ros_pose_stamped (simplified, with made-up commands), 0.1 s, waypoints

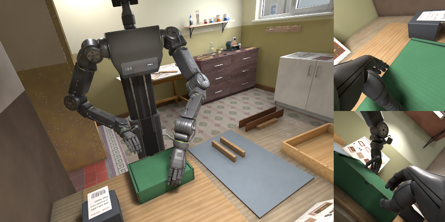R 332 -129 913, 66 13 -74, 73 14 67, 27, tips 13 20 104, 17 58 105, 4 62 105, -10 60 103, -23 61 92. L 521 -36 895, -27 -25 -93, -89 44 14, 81, tips 10 9 102, 17 -89 104, 3 -90 106, -11 -90 102, -23 -87 86. Base. Camera 1050 -178 1442, -86 27 -43, 35 93 -13
right_pose: {position: {x: 0.3317, y: -0.1289, z: 0.9129}, orientation: {x: 0.595, y: 0.719, z: 0.279, w: 0.226}}
right_gripper: {position: 0.0267}
right_thumb: {thumb_x: 0.0130, thumb_y: 0.0205, thumb_z: 0.1041}
right_index: {index_x: 0.0174, index_y: 0.0578, index_z: 0.1051}
right_middle: {middle_x: 0.0035, middle_y: 0.0617, middle_z: 0.1050}
right_ring: {ring_x: -0.0104, ring_y: 0.0596, ring_z: 0.1026}
right_little: {little_x: -0.0232, little_y: 0.0609, little_z: 0.0916}
left_pose: {position: {x: 0.5205, y: -0.0358, z: 0.8952}, orientation: {x: 0.528, y: -0.829, z: 0.033, w: 0.183}}
left_gripper: {position: 0.0806}
left_thumb: {thumb_x: 0.0103, thumb_y: 0.0095, thumb_z: 0.1023}
left_index: {index_x: 0.0173, index_y: -0.0894, index_z: 0.1041}
left_middle: {middle_x: 0.0033, middle_y: -0.0899, middle_z: 0.1055}
left_ring: {ring_x: -0.0108, ring_y: -0.0902, ring_z: 0.1019}
left_little: {little_x: -0.0230, little_y: -0.0868, little_z: 0.0863}
base: {forward: 0.0000, left: 0.0000, turn_left: 0.000}

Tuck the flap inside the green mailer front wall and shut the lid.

right_pose: {position: {x: 0.3537, y: -0.1714, z: 0.9177}, orientation: {x: 0.596, y: 0.707, z: 0.291, w: 0.246}}
right_gripper: {position: 0.0166}
right_thumb: {thumb_x: 0.0141, thumb_y: 0.0322, thumb_z: 0.1011}
right_index: {index_x: 0.0174, index_y: 0.0522, index_z: 0.1038}
right_middle: {middle_x: 0.0036, middle_y: 0.0593, middle_z: 0.1047}
right_ring: {ring_x: -0.0104, ring_y: 0.0595, ring_z: 0.1026}
right_little: {little_x: -0.0232, little_y: 0.0608, little_z: 0.0916}
left_pose: {position: {x: 0.5208, y: -0.0345, z: 0.8899}, orientation: {x: 0.525, y: -0.832, z: 0.053, w: 0.172}}
left_gripper: {position: 0.0720}
left_thumb: {thumb_x: 0.0080, thumb_y: 0.0056, thumb_z: 0.1025}
left_index: {index_x: 0.0173, index_y: -0.0893, index_z: 0.1043}
left_middle: {middle_x: 0.0033, middle_y: -0.0901, middle_z: 0.1055}
left_ring: {ring_x: -0.0107, ring_y: -0.0898, ring_z: 0.1017}
left_little: {little_x: -0.0231, little_y: -0.0881, little_z: 0.0860}
base: {forward: 0.0000, left: 0.0002, turn_left: 0.000}
